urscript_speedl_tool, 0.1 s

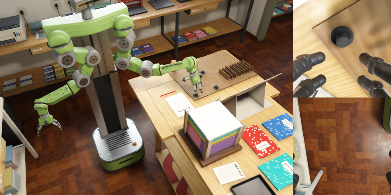R -772 1264 977, -11 99 -8, 91 14 40, 126, tips 18 -74 147, 18 74 147, -18 74 147, -18 -74 147. L 325 1135 1214, 34 94 -3, 9 0 100, 46, tips 19 31 147, 18 -31 146, -18 -31 146, -18 31 146. Base. Camera 2070, -4 70 71, 100 6 0

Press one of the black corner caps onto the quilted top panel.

speedl(in_tool([0.000, 0.000, 0.000, 0.00, 0.00, 0.00]), a=5) # right
rq_move(0) # right
set_thumb([0.000, 0.000, 0.000]) # right
set_index([0.000, 0.000, 0.000]) # right
set_middle([0.000, 0.000, 0.000]) # right
set_ring([0.000, 0.000, 0.000]) # right
speedl(in_tool([0.037, -0.005, 0.086, 0.00, 0.00, 0.00]), a=5) # left
rq_move(206) # left
set_thumb([0.000, -0.035, 0.000]) # left
set_index([0.000, 0.031, 0.001]) # left
set_middle([0.000, 0.031, 0.001]) # left
set_ring([0.000, -0.032, 0.000]) # left
set_base([0.000, 0.000, 0.00])
